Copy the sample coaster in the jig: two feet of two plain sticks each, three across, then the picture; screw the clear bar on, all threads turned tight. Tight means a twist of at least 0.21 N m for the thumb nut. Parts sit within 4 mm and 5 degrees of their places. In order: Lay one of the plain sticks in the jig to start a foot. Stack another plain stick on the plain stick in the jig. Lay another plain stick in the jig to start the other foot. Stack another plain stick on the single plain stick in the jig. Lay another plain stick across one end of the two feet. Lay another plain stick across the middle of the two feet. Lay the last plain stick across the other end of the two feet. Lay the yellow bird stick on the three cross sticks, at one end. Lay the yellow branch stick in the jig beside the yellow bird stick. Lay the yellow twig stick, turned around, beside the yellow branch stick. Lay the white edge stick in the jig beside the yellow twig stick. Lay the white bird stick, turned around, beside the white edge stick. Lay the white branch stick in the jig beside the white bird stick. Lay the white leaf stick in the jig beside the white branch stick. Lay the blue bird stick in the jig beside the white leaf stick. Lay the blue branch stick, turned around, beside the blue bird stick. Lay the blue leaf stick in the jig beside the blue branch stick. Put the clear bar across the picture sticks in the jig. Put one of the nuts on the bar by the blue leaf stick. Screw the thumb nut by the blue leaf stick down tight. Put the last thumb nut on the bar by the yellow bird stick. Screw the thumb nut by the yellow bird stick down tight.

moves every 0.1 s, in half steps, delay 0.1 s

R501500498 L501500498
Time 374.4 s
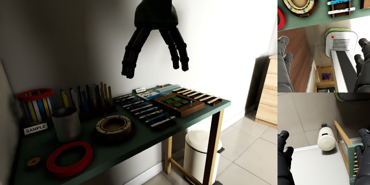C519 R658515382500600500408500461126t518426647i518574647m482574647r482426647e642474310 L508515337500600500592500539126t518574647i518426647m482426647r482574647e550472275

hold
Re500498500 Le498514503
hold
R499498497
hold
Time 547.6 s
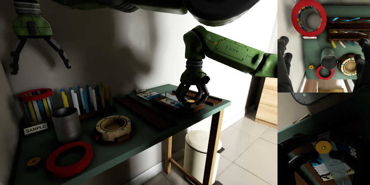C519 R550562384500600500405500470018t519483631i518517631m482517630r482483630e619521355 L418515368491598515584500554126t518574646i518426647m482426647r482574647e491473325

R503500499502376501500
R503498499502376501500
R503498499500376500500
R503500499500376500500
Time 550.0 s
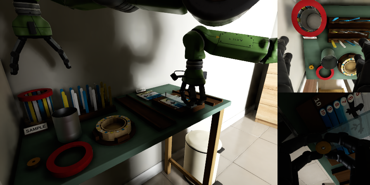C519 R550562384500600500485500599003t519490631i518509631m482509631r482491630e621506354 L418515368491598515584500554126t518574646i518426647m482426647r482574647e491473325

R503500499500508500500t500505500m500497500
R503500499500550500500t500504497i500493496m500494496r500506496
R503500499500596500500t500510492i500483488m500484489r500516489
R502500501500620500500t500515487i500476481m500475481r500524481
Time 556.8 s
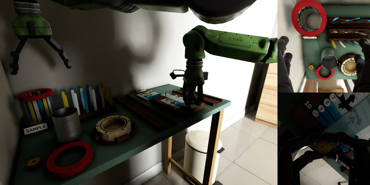C519 R551562384500600500518500598000t519492632i518506631m482507631r482494632e621507354 L418515368491598515584500554126t518574646i518426647m482426647r482574647e491473325

R501498498500626500500t500517487i500475480m500474480r500525479
R501498498502626501500i500477482m500476481r500523481
R502498501502624501500r500523481
R502498501500624500500t499515489r500524481
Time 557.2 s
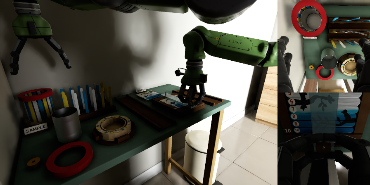C519 R551562384500600500588500548000t519495630i518503630m482505630r482496630e621510354 L418515368491598515584500554126t518574646i518426647m482426647r482574647e491473325

R500498500500624500500i500478481r500524480
R502498501500624500500t500516488i500477481m500476480
R502498501500624500500t500514490i500479484m500477483r500522483
R502498501500626500500t500513490i500480484m500479484r500521484
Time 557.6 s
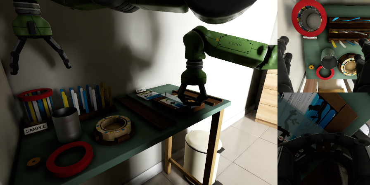C519 R550562384500600500593500463000t518495630i518503630m482505630r482496631e621514354 L418515368491598515584500554126t518574646i518426647m482426647r482574647e491473325

R502498501500626500500t500511492i500483487m500482487r500518487
R502498501500626500500t500510493i500486489m500484489r500515489
R502498501500624500500
R502498501500624500500t500516487i500476480m500474479r500524479
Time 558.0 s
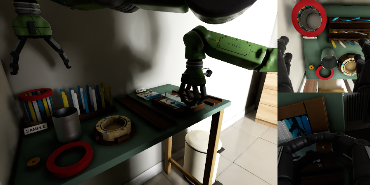C519 R550562384500600500529500404000t518495630i518503631m482505631r482496631e620517355 L418515368491598515584500554126t518574646i518426647m482426647r482574647e491473325

R502498501500624500500
R502498501500626500500t500511492i500485488m500482488r500515488
R503498499500626500500t500510493i500487489m500484489r500514489
R501498498500626500500t500511492i500485488m500482488r500515488
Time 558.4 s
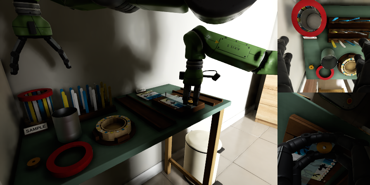C519 R551562384500600501454501411000t519495631i518503631m482506631r482497631e619519355 L418515368491598515584500554126t518574646i518426647m482426647r482574647e491473325

R501498498500626500500t500514490i500482485m500479484r500519484
R500498500500626500500t500516489i500479483m500477483r500521483
R500498500499626502500t500516488i500479482m500476481r500522481
R500498500499626502500m500477482r500521482
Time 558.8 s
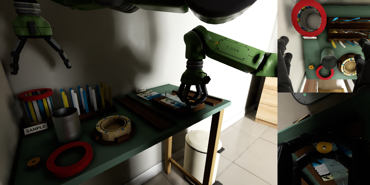C519 R551562384500600500400500491000t519494631i518503631m482506631r482496631e619521355 L418515368491598515584500554126t518574646i518426647m482426647r482574647e491473325

R502500501500626500500t500509492i500487488m500485488r500512488
R504500501500618500500t500494498i500506497m500503496r500495496
R504500501500576500500t500484502i500518500m500515500r500482500
R503498499500532500500t500484502i500520502m500516501r500480501
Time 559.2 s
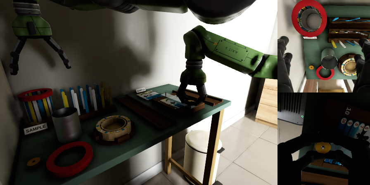C519 R550562384500600500429500570000t519493629i518502629m482506630r482497630e618523355 L418515368491598515584500554126t518574646i518426647m482426647r482574647e491473325

Rt500487502i500522503r500478503
R504498498t500494500i500512502m500507501
Rt500499500i500504500r500496500
Rt500500499r500501500
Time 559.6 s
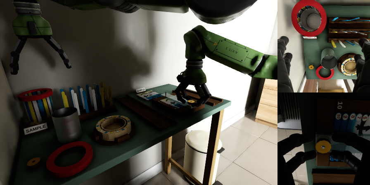C519 R550562384500600500439500580030t519477631i518523631m482521631r482476631e618523356 L418515368491598515584500554126t518574646i518426647m482426647r482574647e491473325

Ri500499500
R503498499500480500500i500499500
R503496499501448498500
R504494501505424496500
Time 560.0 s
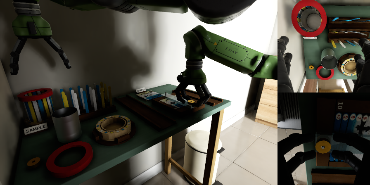C519 R550562384500600500436500577030t519477630i518523631m482522631r482477631e618523356 L418515368491598515584500554126t518574646i518426647m482426647r482574647e491473325

R504494505507414497500
R502496511506412499500
R500498517506414499500
R496500519506414499500
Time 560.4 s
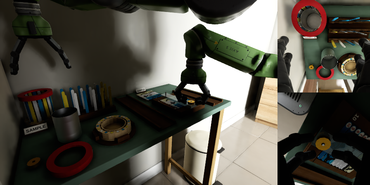C519 R551561386501600504404500529030t519477630i518523631m482522631r482477631e618522355 L418515368491598515584500554126t518574646i518426647m482426647r482574647e491473325

R494502513507412500500
R493502507506432502500
R497502501504466501500
R500500500500490500500t500505501i500495500m500495500r500505500
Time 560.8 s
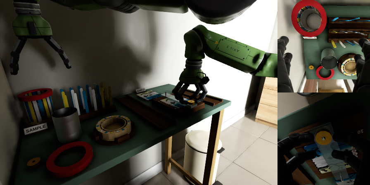C519 R549562389498600508404500472030t519477630i518523631m482522631r482477631e619522355 L418515368491598515584500554126t518574646i518426647m482426647r482574647e491473325

hold
Rt500504500i500495500m500495500r500505500
Rt500498500i500499500m500495500r500506500
Rm500495500r500505500
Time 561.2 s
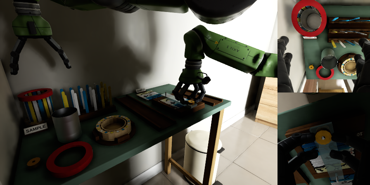C519 R549562389497600508406500467024t519480631i518520631m482518631r482482631e619521355 L418515368491598515584500554126t518574646i518426647m482426647r482574647e491473325

Rm500495500r500505500
Rm500495500r500506500
Rm500495500r500506500
Ri500500499m500495500r500506500
